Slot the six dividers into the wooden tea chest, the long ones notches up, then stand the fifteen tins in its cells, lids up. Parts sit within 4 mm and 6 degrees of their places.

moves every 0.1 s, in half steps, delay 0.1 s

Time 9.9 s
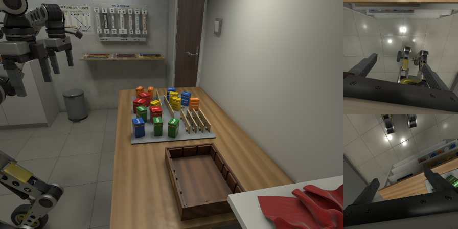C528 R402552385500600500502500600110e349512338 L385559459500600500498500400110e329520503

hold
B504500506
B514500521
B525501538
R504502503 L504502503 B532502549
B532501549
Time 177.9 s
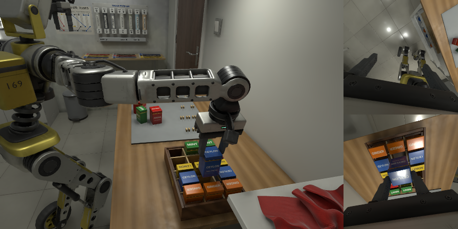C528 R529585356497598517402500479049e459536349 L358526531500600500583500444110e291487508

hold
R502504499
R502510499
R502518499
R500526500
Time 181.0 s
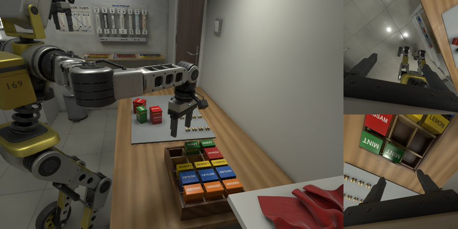C528 R508595405499600500446500416076e462537352 L358526531500600500583500444110e292487508

R450502625496442491500
R452500624498442490500
R452500624499444489500
R450500625499444489500
R450502625502444490500
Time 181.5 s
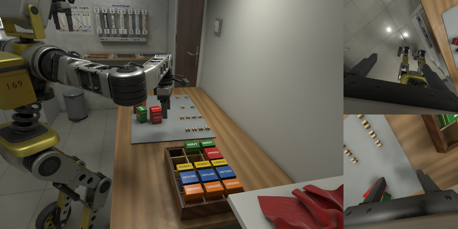C528 R494595439510600499497500400076e479543370 L358526531500600500583500444110e292487508

R452506624502446490500
R461514600503456492500e536520587
R476526562502472495500e518508553
R490524527503486496500e505510520
R497514508e501506506
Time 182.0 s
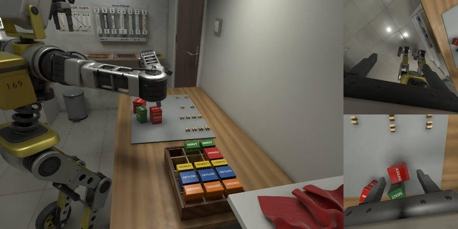C528 R485598463516599505534499406076e487549389 L358526531500600500583500444110e292488508

hold
hold
hold
hold
R500514500
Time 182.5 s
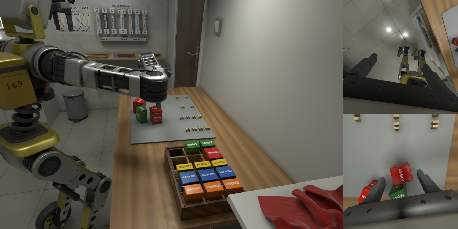C528 R484600464516598506536500407076e487549389 L358526531500600500583500444110e292488508

R500526500
R500532500
R500530500
R499520498
R499510498500500500460
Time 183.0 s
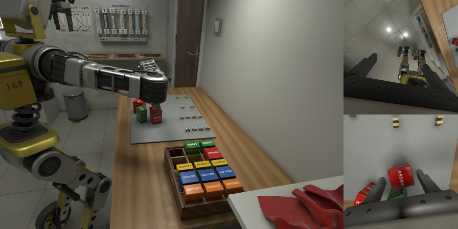C528 R484607464516598506536500407076e487551389 L358526531500600500583500444110e292488508

R500502500500500500460
R500500500500500500460
R500500500500500500490
R500496500500500500490
R500478500500500500490
R500454500
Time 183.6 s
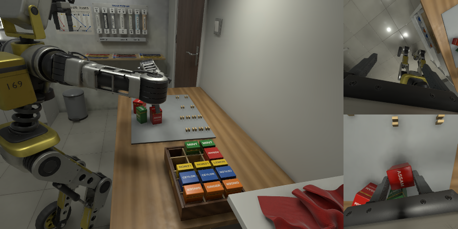C528 R484606464516598506536500407056e487551389 L358526531500600500583500444110e292488508

R500418500
R506388499
R533392487
R565416470500502500500
R596454455500504500500
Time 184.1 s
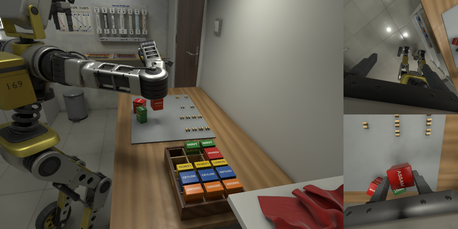C528 R489583462516598506536500407056e487546388 L358526531500600500583500444110e292488508

R614486447500506500500
R622500441500506500500
R622500436499506498500
R613500425499506498500
R599500410499506498500
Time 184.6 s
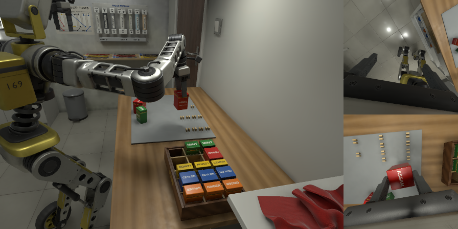C528 R520579446516599505531500405056e483545379 L358526531500600500583500444110e292488508

R575500390499506498500
R548500376499508498500
R519500370499508498500
R495500366500506500500e440484418
R478500367500506500500e429490418
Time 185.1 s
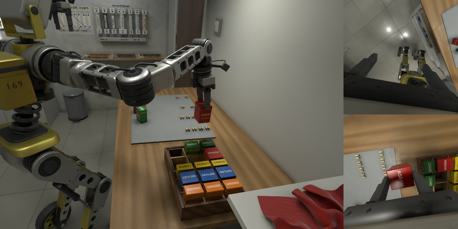C528 R534579415517599504525500403056e472541361 L358526531500600500583500444110e292487508

R470500369500506500500e423490425
R465506373500504500500e420494433
R467514383500504500500
R478524420500504500500
R488532459
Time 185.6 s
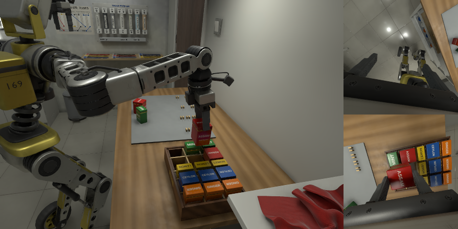C528 R526581381517598504520500402056e453539345 L358526531500600500583500444110e292487508

R496522486
hold
hold
R500512500
R500528500
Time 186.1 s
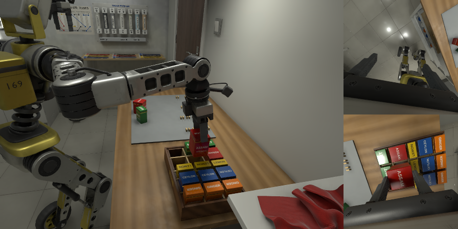C528 R525585378517598504520500402056e451539344 L358526531500600500583500444110e292487508

R500540500
R500548500
R500554500e503510501
R500554500e505512502
R500544500
